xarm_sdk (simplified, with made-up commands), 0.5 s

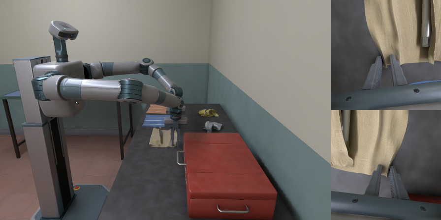R 693 -65 13, -1 4 -100, 100 0 -1, 20. L 694 144 13, -1 -3 -100, -100 0 1, 21. Base. Camera 685 -1274 625, -4 95 -31, 100 4 -1
right.set_servo_cartesian([692.6, -65.3, 13.4, -179.3, -2.1, 89.9])
right.set_gripper_position(134)
left.set_servo_cartesian([693.9, 144.3, 13.3, 179.3, -1.9, -90.1])
left.set_gripper_position(139)
base.move(0.0, 0.0, 0.0)

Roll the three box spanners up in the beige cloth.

right.set_servo_cartesian([687.0, -65.3, 10.3, -179.3, -2.0, 89.9])
right.set_gripper_position(50)
left.set_servo_cartesian([688.3, 143.9, 10.2, 179.1, -2.0, -90.1])
left.set_gripper_position(46)
base.move(-0.1, 0.1, 0.0)
